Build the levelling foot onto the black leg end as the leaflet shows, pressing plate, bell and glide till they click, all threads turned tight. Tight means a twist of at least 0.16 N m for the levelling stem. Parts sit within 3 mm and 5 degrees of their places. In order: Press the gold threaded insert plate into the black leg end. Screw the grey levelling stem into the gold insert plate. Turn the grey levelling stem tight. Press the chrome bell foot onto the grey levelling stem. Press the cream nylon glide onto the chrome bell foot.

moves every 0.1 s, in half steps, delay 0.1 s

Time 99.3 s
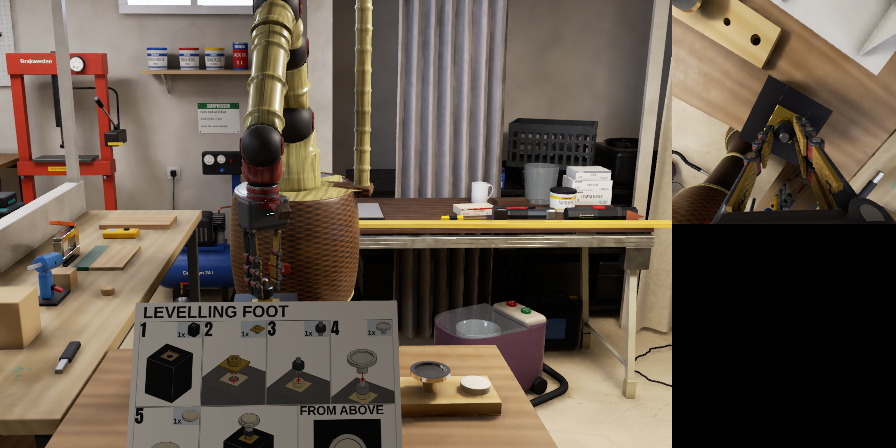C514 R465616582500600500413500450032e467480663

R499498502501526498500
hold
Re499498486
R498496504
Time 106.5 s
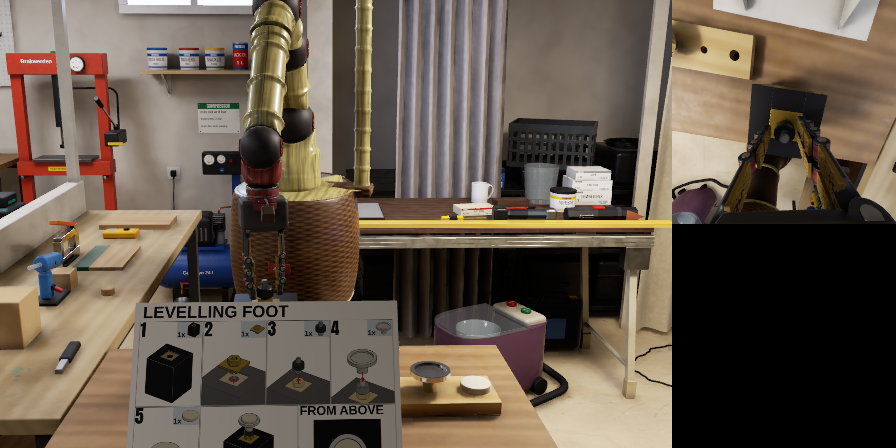C514 R465617582501600500406500466042e466480663

R499496502500390500500
R498498504500388500500
R496498503498388499500
R498496504499390497500
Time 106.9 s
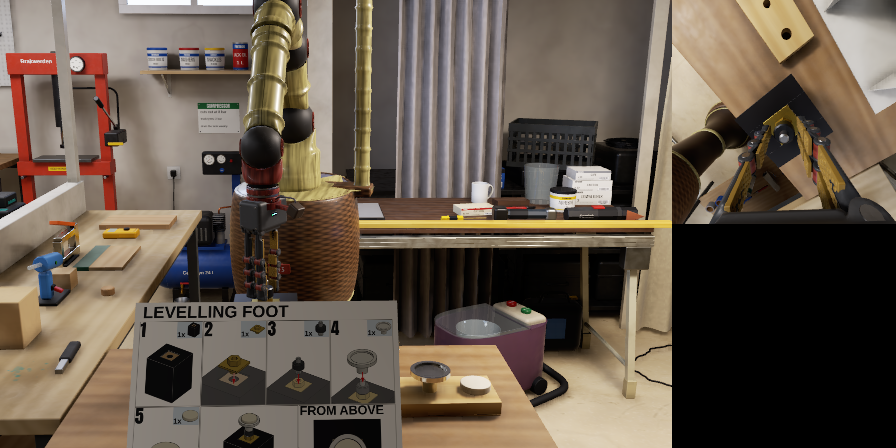C514 R465617582500600500467500406042e466480663

R498494504501390498500
R497496501500390500500
R497498501498390499500
R498498504498390499500
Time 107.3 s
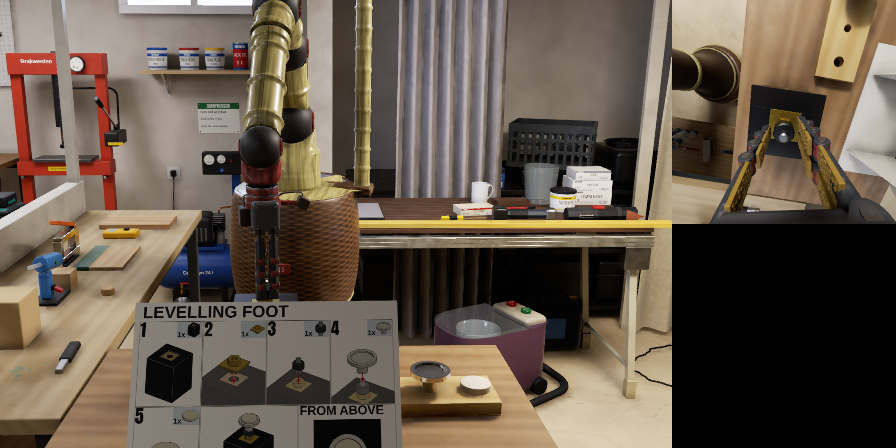C514 R465617582500600500536500407042e466480663

R498496504498390499500
R498496504498388499500
R499496502500388500500
R498496504500390500500
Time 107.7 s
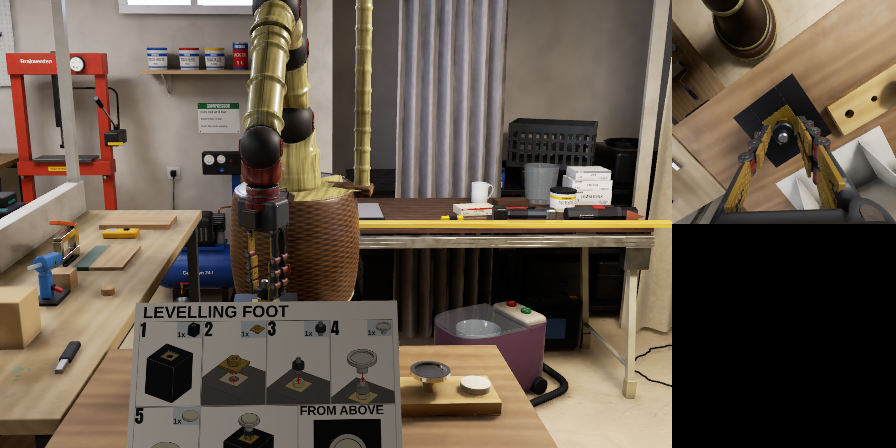C514 R465617582500600499592499461042e466480663

R499496502500390500500
R498496504499390497500
R498496504499390497500
R496496503498390499500
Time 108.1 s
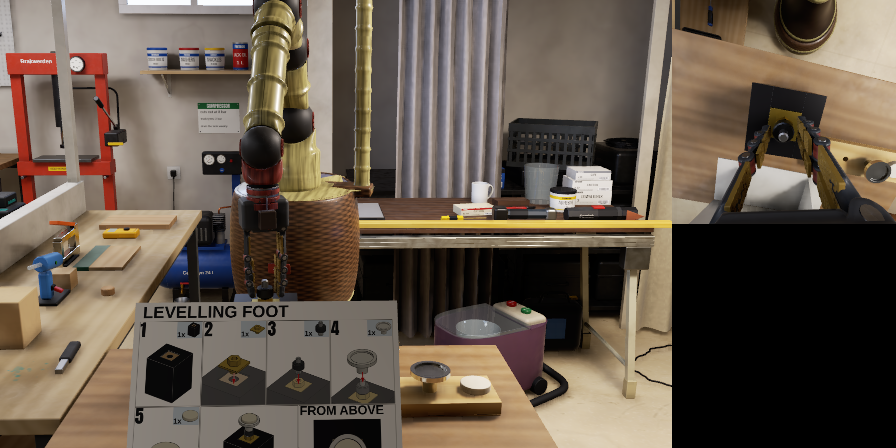C514 R465617582501600500588499548042e466480663

R499496502498388499500
R499496502500388500500
R498498504500390500500
R498498504498390499500
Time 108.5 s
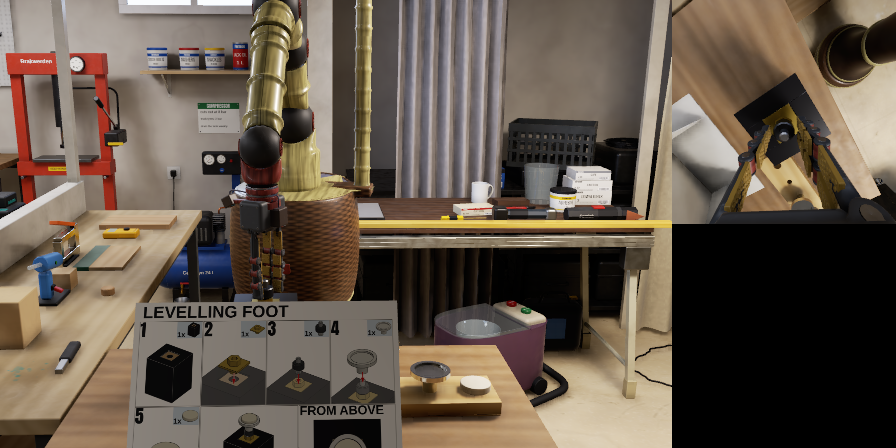C514 R465617582501600500535500594042e466480663

R498498504498390499482
R498496504498390499500
R498496504498396499500
R498496504500434500500
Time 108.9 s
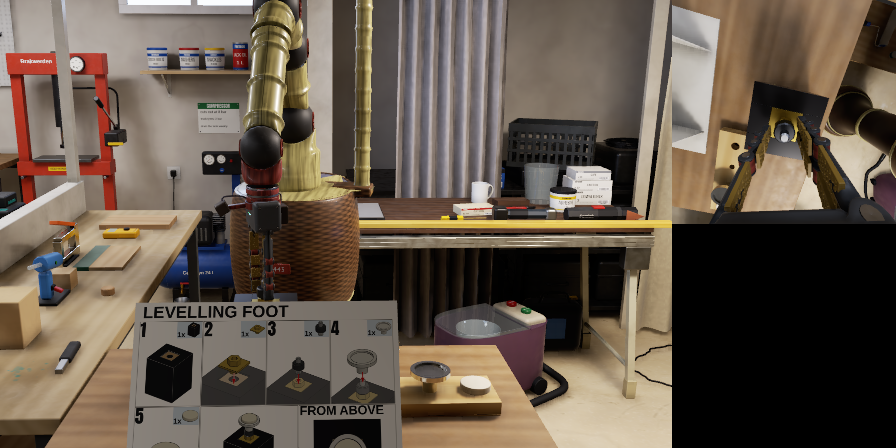C514 R465617582500600500457500590042e466480663

R499496502500474500500
R499496502
hold
hold
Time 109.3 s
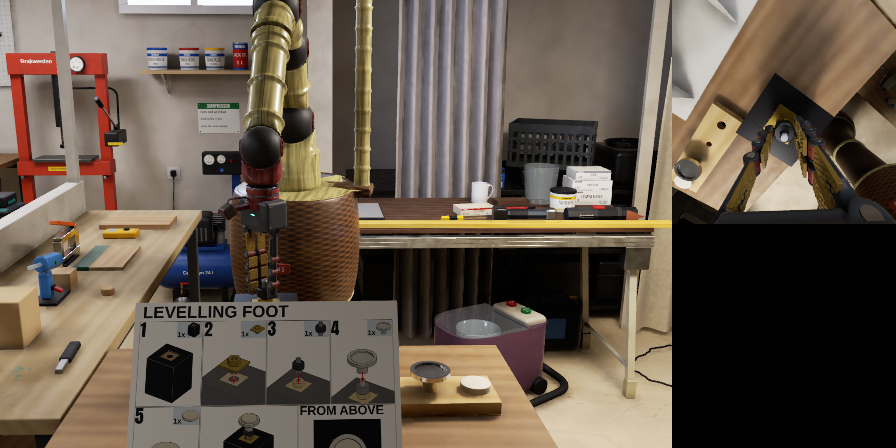C514 R465617582500600500432500574032e466480663

hold
R499496502500544500500
R499498502500588500500
R499498502500608500500
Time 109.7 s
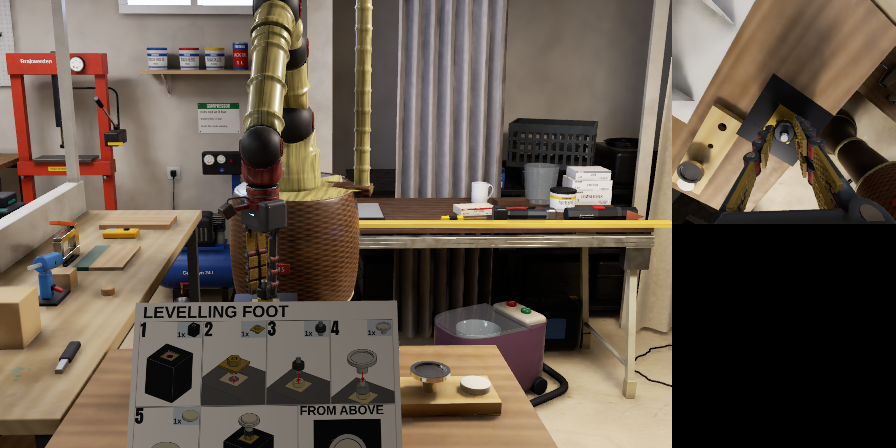C514 R465617582500600500441500581032e466480663

R499498502500608500500
R499498502500608500500
R499498502502608501500
R499498502502608501500
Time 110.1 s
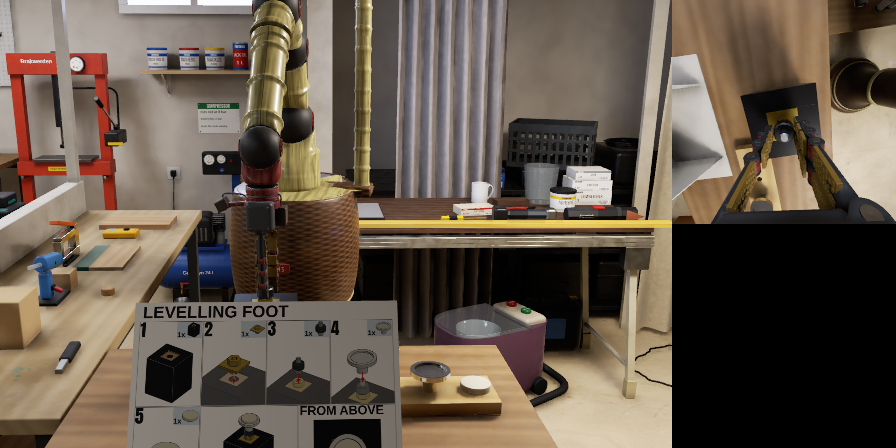C514 R465617582501600499515501599032e466480663

R499500502502608501500
R499500502502608501500
R501500503500608500500
R501500503500608500500
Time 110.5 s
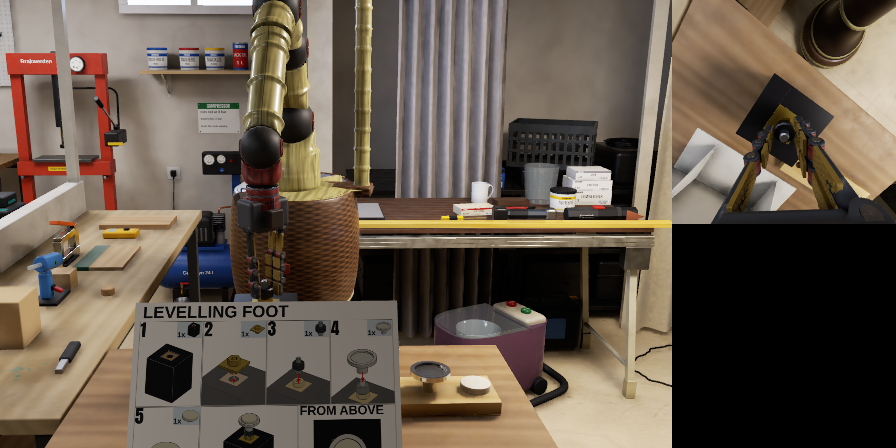C514 R464617582500600500580500559032e466480663

R501500503500608500500
R501500503500608500500
R501500503500608500490
R501502503500608500500
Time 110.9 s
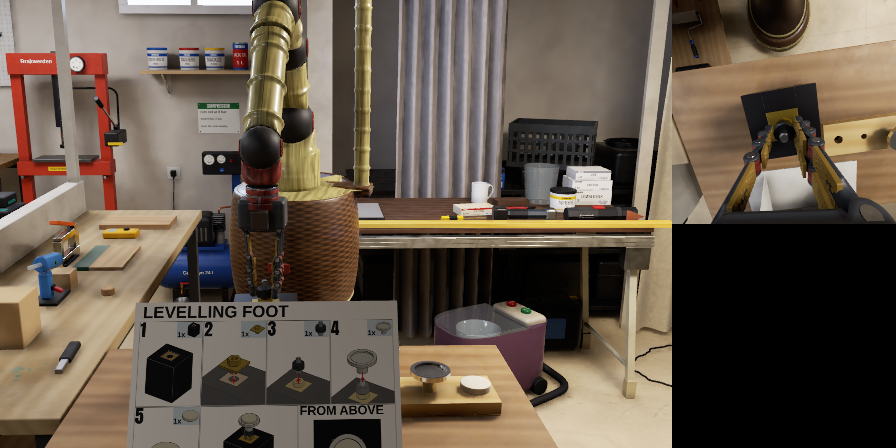C514 R464617582500600500599500485032e466480663

R501502503502608501500
R501502503502608501500
R501502503502608501500
R501502503502606501500
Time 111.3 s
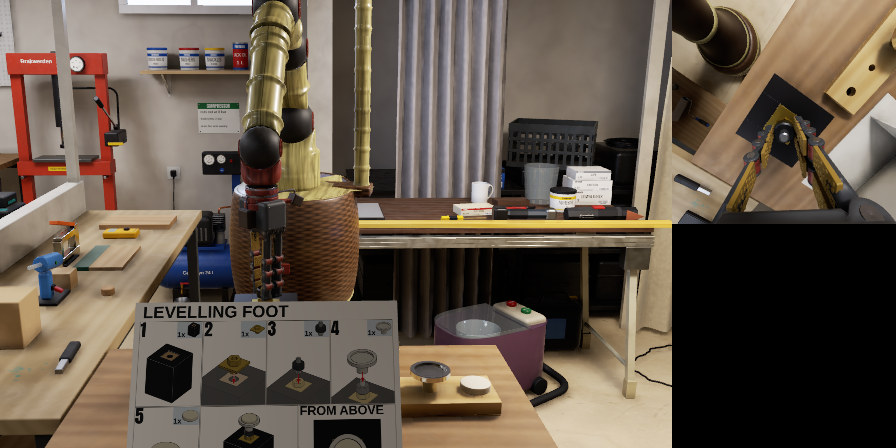C514 R464617582500600499559499420032e466480663

R501502503502606501500
R502502501502598501500
R502502501502586501500
R502502501502566501500
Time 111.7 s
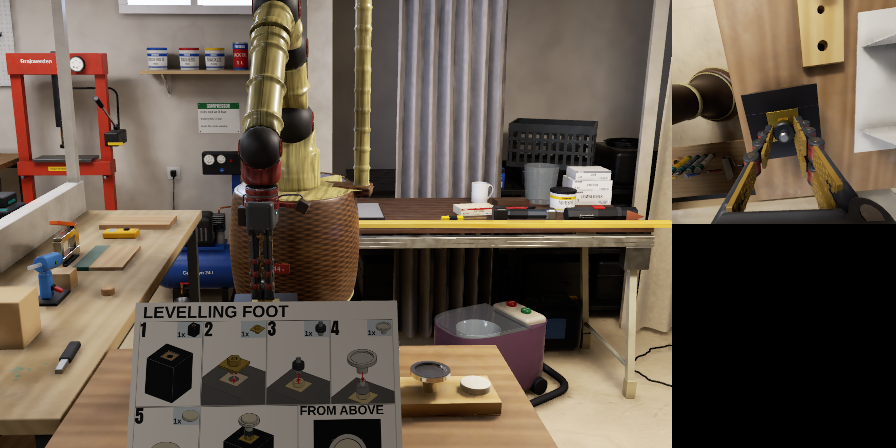C514 R464617582500600499488499401032e466480663

R500502500503550499500
R500502500501536498500
R500502500501524498500
R500502500501512498500
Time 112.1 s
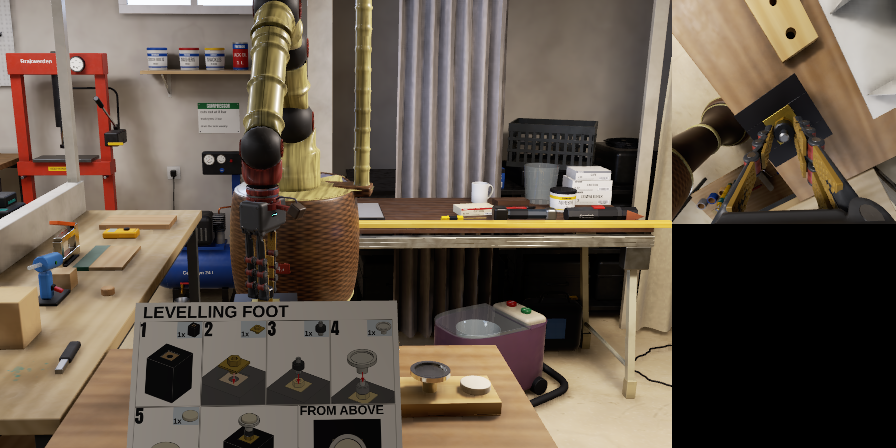C514 R464617582500600499452499412032e467480663

R500502500501506498500
hold
hold
R500500500
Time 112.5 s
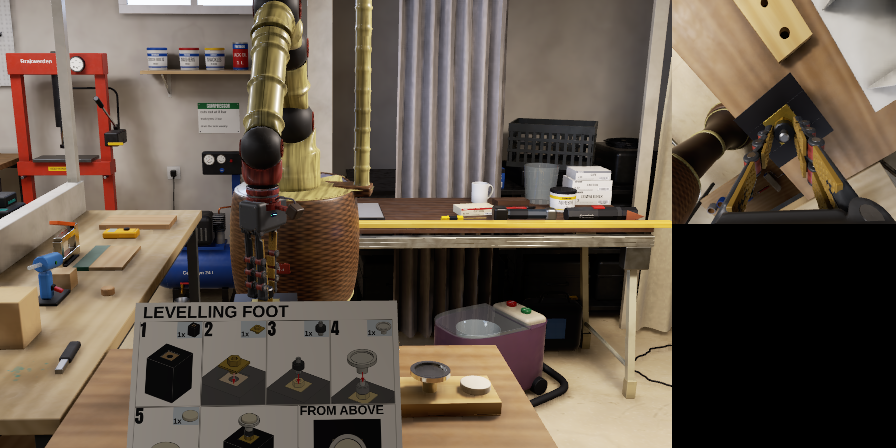C514 R464617582500600499447499415032e467480663

R500498500501500498515
hold
hold
R499498502
hold
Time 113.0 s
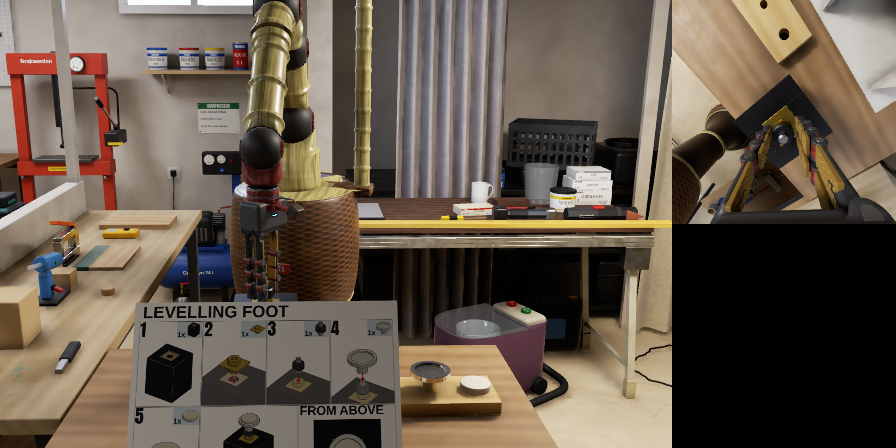C514 R465618581500600500447500415041e467481663

hold
hold
hold
hold
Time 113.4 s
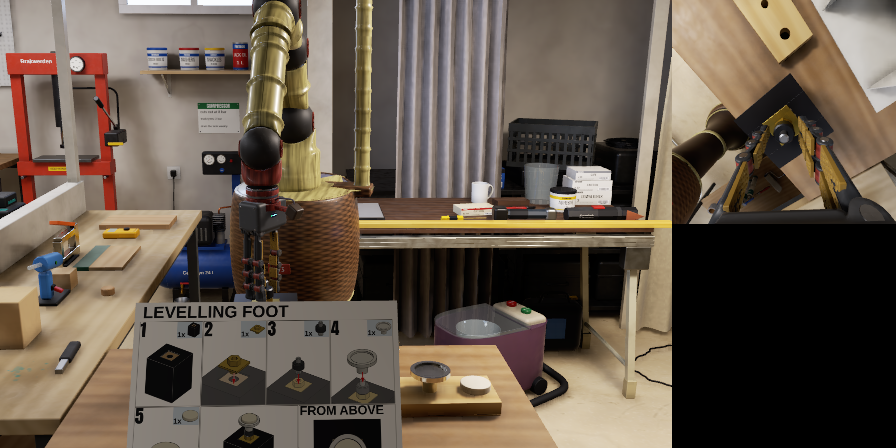C514 R465617582500600500447500415047e466480663

hold
hold
hold
R498494504
R498486504
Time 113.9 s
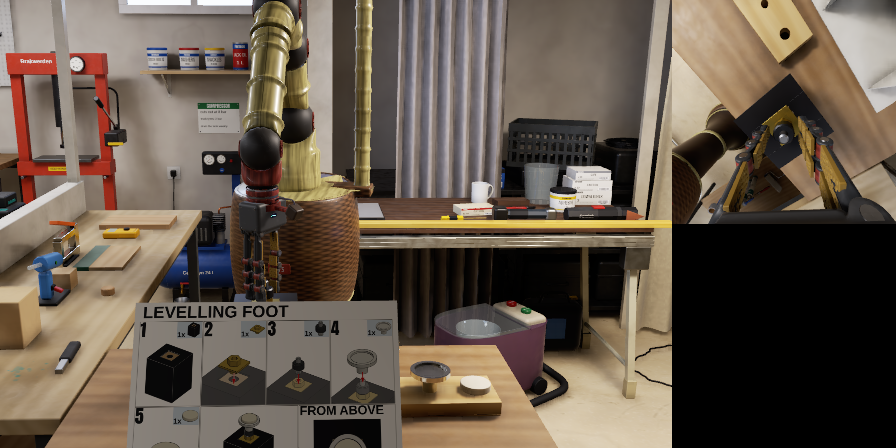C514 R465618582500600500447500415047e466480663

R499474502
R499450502
R507432499500500500540
R540442489500500500540
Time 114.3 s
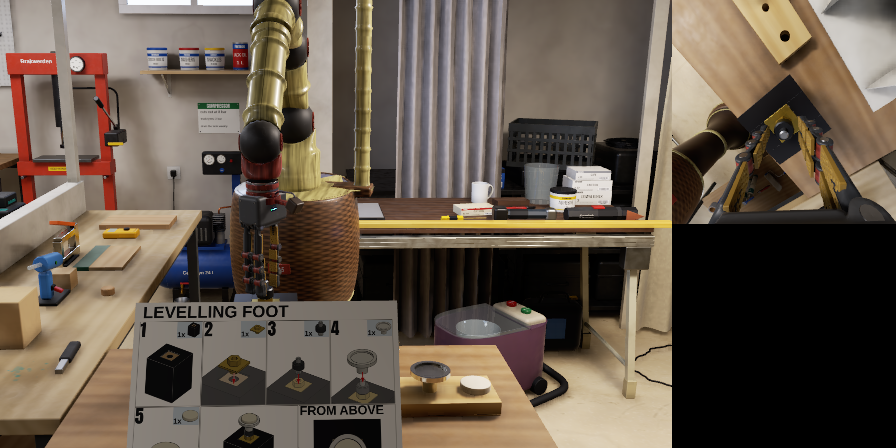C514 R465613582500600500447500415047e466478665

R577470477500500500540
R600504469502500501540
R604524466500500500540
R602536470500500500540
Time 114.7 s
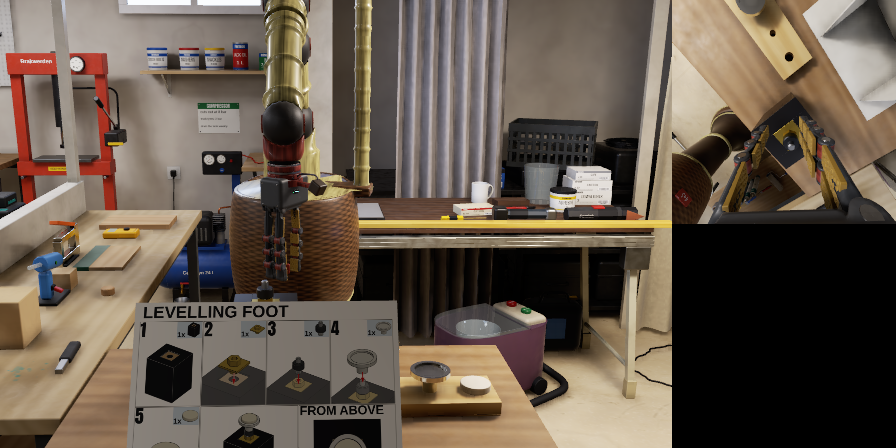C514 R478606577500600500447500415053e473477664

R599534471500500500536
R598534472
R599534471
R601534472
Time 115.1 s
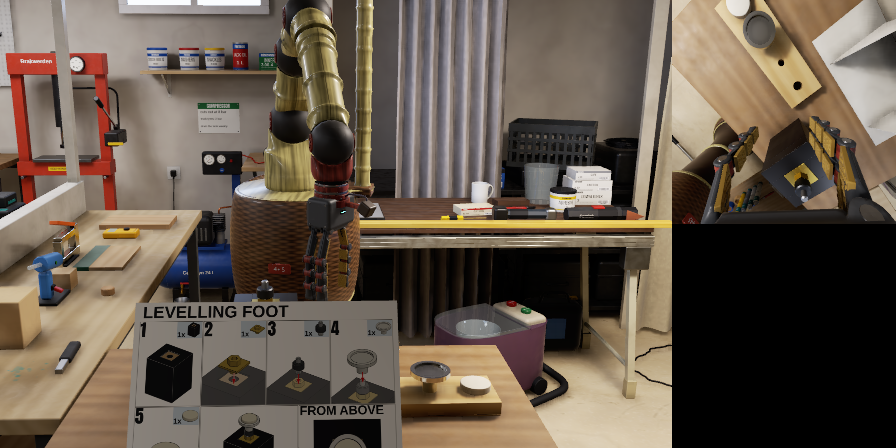C514 R500614570499600501447500415086e484487657

R602534470
R600536469
R600536469
R597540470
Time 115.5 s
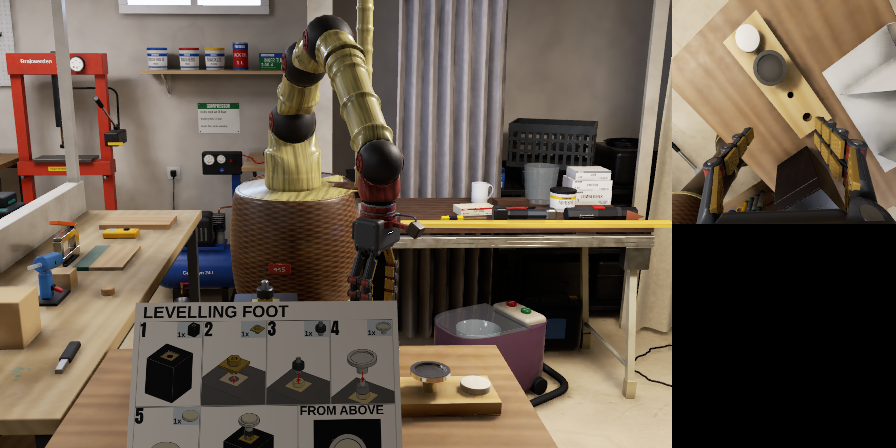C514 R522622563499600501447500415096e496499650

R591546473
R572554479496502498500
R551554484
R526542493
